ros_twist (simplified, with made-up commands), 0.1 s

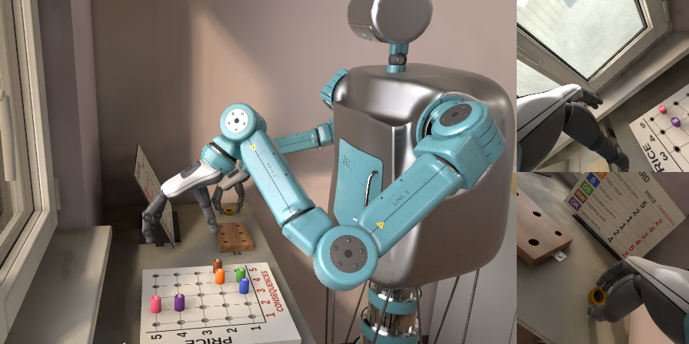R 282 -566 18, 0 0 -100, 100 -9 -1, 38, tips 15 20 124, 24 73 126, 6 73 125. L 529 99 259, 0 0 -100, -100 0 0, 96, tips 15 12 123, 21 -106 124, 4 -106 125. Base. Camera 646 929 639, -28 -91 -30, -96 28 4

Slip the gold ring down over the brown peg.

right_twist: {linear: {x: 0.001, y: 0.001, z: -0.007}, angular: {x: 0.00, y: 0.00, z: 0.00}}
right_gripper: {position: 0.033}
right_thumb: {thumb_x: 0.000, thumb_y: 0.000, thumb_z: 0.000}
right_index: {index_x: -0.005, index_y: 0.020, index_z: -0.005}
right_middle: {middle_x: 0.000, middle_y: 0.020, middle_z: -0.005}
left_twist: {linear: {x: 0.000, y: 0.000, z: 0.000}, angular: {x: 0.00, y: 0.00, z: 0.00}}
left_gripper: {position: 0.096}
left_thumb: {thumb_x: 0.000, thumb_y: 0.000, thumb_z: 0.000}
left_index: {index_x: 0.000, index_y: 0.000, index_z: 0.000}
left_middle: {middle_x: 0.000, middle_y: 0.000, middle_z: 0.000}
cmd_vel: {linear: {x: 0.000, y: 0.000}, angular: {z: 0.00}}
